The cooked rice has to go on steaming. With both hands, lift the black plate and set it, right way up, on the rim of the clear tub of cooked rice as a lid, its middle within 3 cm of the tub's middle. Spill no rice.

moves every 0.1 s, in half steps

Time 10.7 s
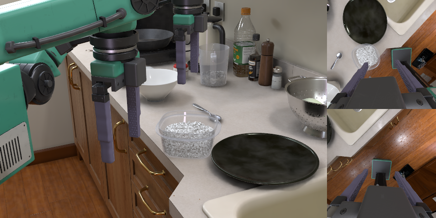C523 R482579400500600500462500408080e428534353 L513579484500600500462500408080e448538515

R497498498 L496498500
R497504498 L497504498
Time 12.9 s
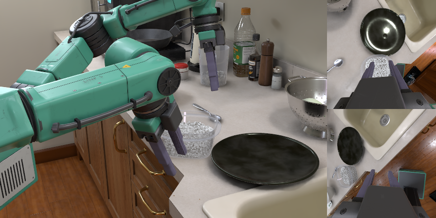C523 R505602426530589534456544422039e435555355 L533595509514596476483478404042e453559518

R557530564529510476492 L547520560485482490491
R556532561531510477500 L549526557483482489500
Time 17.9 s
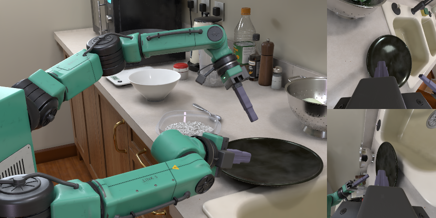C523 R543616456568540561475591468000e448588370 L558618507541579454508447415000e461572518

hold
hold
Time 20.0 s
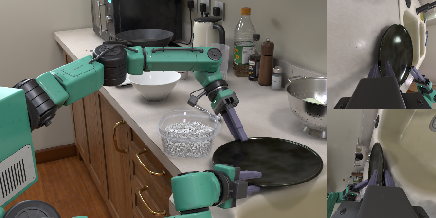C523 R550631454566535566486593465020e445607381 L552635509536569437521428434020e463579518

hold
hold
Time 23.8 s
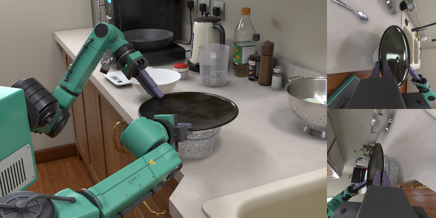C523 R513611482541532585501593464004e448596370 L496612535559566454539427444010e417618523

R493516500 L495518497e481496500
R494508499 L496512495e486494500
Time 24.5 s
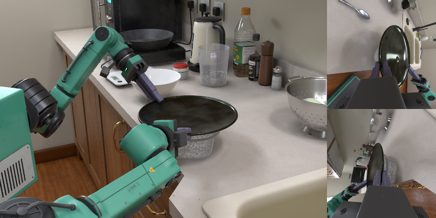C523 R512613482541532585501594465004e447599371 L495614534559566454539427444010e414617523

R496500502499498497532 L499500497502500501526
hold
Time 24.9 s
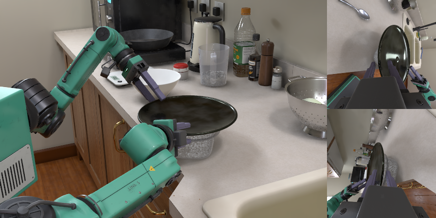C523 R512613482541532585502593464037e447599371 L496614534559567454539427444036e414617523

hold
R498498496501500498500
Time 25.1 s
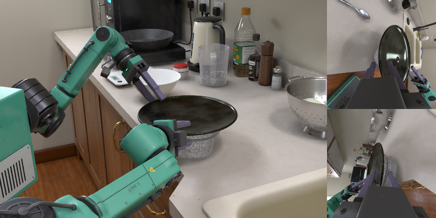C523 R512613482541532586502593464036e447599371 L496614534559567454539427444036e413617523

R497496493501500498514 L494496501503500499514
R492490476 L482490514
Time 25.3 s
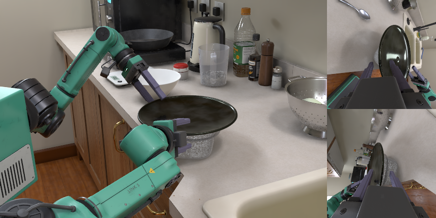C523 R512613482541531586502594465050e447600371 L495614535559567455539428443050e413617523

R484482454500500500530 L466480528500500500530e491484506
R479470440 L452468538e493474512
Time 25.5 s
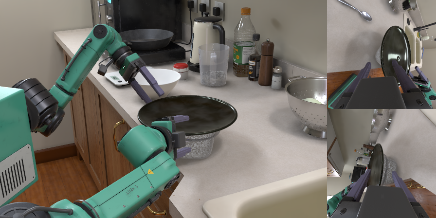C523 R511612478541531586502594465079e447598366 L492612538559567455539428443078e413616523

R476460433 L446458544e500472514
R478456434 L450456546e505470515
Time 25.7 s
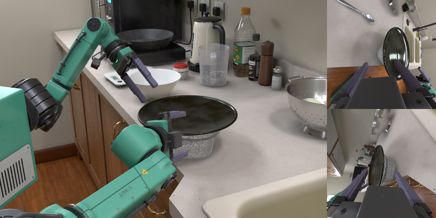C523 R509609472541531586503594465080e445596358 L488609541559567455539428443080e412613525

R481458443 L457460539e498464515
R488472466 L473476523e494472510
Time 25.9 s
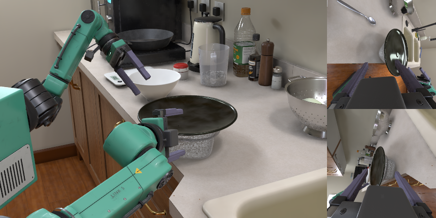C523 R507603464541531586503594465080e443594353 L482604547559567455539428443080e412609526

hold
L497498501
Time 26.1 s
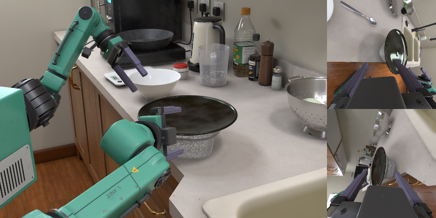C523 R506602463541531586503594465080e443593351 L481603548559567455539428443080e412608527

hold
hold
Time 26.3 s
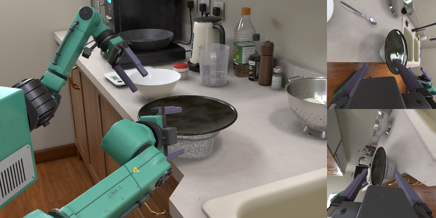C523 R507602463541531586502594465080e443593351 L481603548558567455539428443080e412608527

hold
R495496497 L495496497
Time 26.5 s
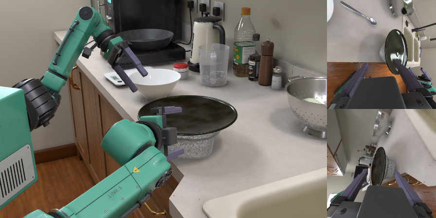C523 R507602463541531586502594465080e443593351 L481603548558567455539428443080e412608527

R495496497 L494496499
hold
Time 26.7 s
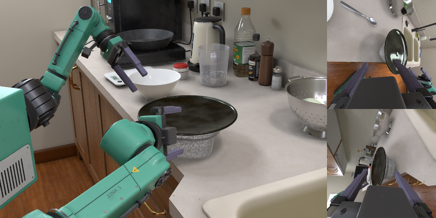C523 R506602463541531586502594465080e443593351 L481603548559567455539428443080e411608527

R497498498 L497498498
hold
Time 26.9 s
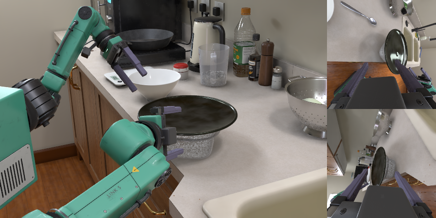C523 R506602463541531586502594465080e443593351 L481603548559567455539428443080e411608527

hold
hold
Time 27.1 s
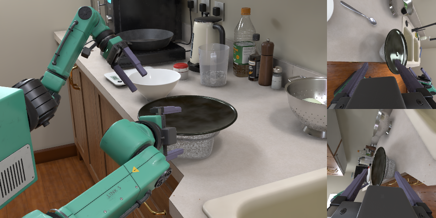C523 R506602463541531586502594465080e443593351 L481603548559567455539428443080e411608527

hold
hold
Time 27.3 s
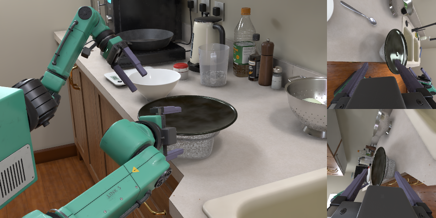C523 R506602462541531586502594465080e443593351 L481603548559567455539428443080e411608527

hold
hold
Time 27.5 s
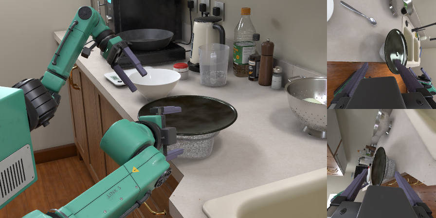C523 R506602463541531586502594465080e443593351 L481603548559567455539428443080e411608527

done
